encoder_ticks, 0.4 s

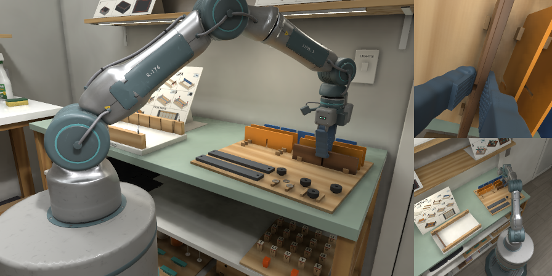R joints 50 46 70 0 64 61, 469 -516 45, 0 0 -100, 94 -34 0, 11. Torso joints 104. Base. Camera -437 -474 359, 89 34 -30, 35 -94 1
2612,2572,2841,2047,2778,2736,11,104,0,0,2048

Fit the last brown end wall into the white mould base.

2612,2554,2820,2047,2817,2735,0,104,0,0,2048
